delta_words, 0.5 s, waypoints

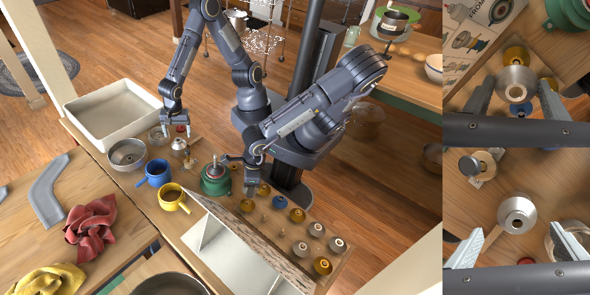R -187 779 825, 0 100 0, -100 0 0, 86. L 96 749 530, 0 100 0, 8 0 100, 56. Base. Camera 1670, 0 72 69, 100 0 0

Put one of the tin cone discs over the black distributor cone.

R right 0 L left 110 up 61 away 109 tipaway 0 close 4 B500500500
